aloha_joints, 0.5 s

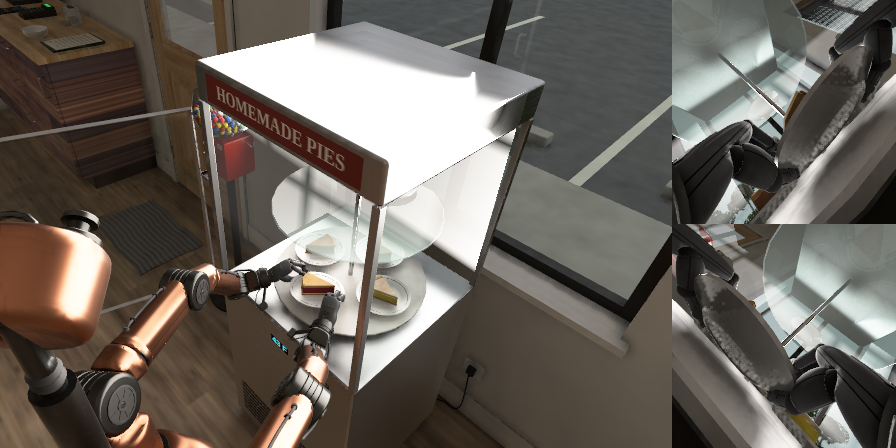R joints -17 99 9 47 -11 -54 -22, 695 209 30, 79 35 -51, 46 21 86, 1, tips 11 28 104, 18 40 104, 4 43 105, -11 42 102. L joints 31 78 -10 51 -63 -70 31, 696 343 29, 79 -35 -51, -46 22 -86, 1, tips 9 -27 104, 18 -39 105, 4 -42 104, -11 -39 102. Torso joints 118. Camera -24 -434 1077, 58 53 -62, 71 -70 6
[0.533, 1.363, -0.182, 0.885, -1.102, -1.215, 0.546, 0.01, 0.009, -0.027, 0.104, 0.018, -0.039, 0.105, 0.004, -0.042, 0.104, -0.011, -0.039, 0.102, -0.304, 1.731, 0.160, 0.828, -0.184, -0.944, -0.384, 0.01, 0.011, 0.028, 0.104, 0.018, 0.040, 0.104, 0.004, 0.043, 0.105, -0.011, 0.042, 0.102, 0.118]

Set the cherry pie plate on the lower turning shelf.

[0.530, 1.376, -0.182, 0.869, -1.099, -1.201, 0.550, 0.00, 0.012, -0.033, 0.103, 0.018, -0.039, 0.105, 0.004, -0.041, 0.103, -0.011, -0.039, 0.102, -0.307, 1.744, 0.162, 0.807, -0.175, -0.931, -0.389, 0.00, 0.014, 0.034, 0.103, 0.018, 0.040, 0.104, 0.004, 0.041, 0.104, -0.011, 0.041, 0.102, 0.119]
